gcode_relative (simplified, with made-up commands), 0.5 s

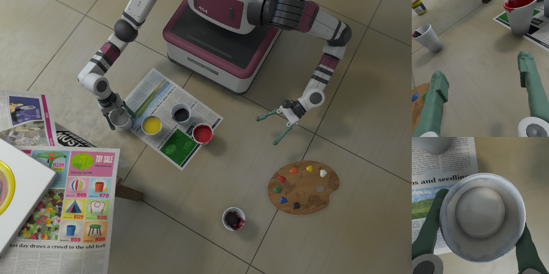R 540 -196 59, 21 37 -91, 87 -49 0, 82. L 309 340 126, 82 -44 -37, -50 -86 -9, 100. Camera 701 301 1245, -22 -13 -97, -49 87 -1

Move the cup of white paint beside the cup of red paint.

T1 G91 G1 X-0.3 Y0.6 Z17.0 A0.0 B0.0 C0.0 S81.0
